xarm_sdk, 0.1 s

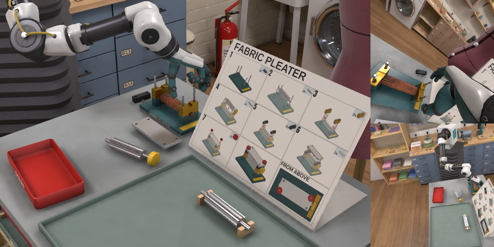R 514 -432 115, 5 -7 -100, 91 42 2, 70, tips 15 5 124, 24 89 125, 6 89 125, -10 40 66, -21 40 59. Base. Camera 429 -1702 786, 5 85 -52, 100 -6 0
arm.set_servo_cartesian([513.7, -432.0, 114.6, 179.1, 4.7, 114.6])
arm.set_gripper_position(616)
arm.move_thumb(15.3, 4.7, 123.9)
arm.move_index(23.6, 89.4, 125.2)
arm.move_middle(6.4, 89.0, 125.0)
arm.move_ring(-10.1, 40.4, 65.9)
arm.move_little(-21.1, 39.6, 59.1)
base.move(0.0, 0.0, 0.0)

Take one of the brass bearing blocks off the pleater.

arm.set_servo_cartesian([513.5, -432.2, 78.7, 179.0, 4.9, 114.6])
arm.set_gripper_position(614)
arm.move_index(23.6, 89.6, 125.2)
arm.move_middle(6.3, 89.1, 125.0)
arm.move_little(-20.8, 39.6, 58.8)
base.move(0.0, -0.1, 0.0)
